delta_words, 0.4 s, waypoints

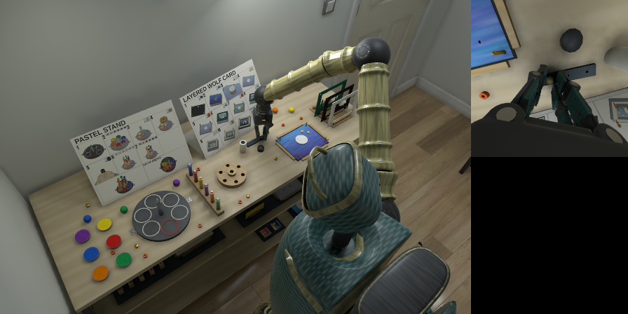R 125 1229 1195, 1 100 -1, -100 0 -10, 20. Base. Camera 1257, 0 76 65, 100 0 0

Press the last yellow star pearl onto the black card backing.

R down 2 near 1 tipaway 0 close 20 B500500500
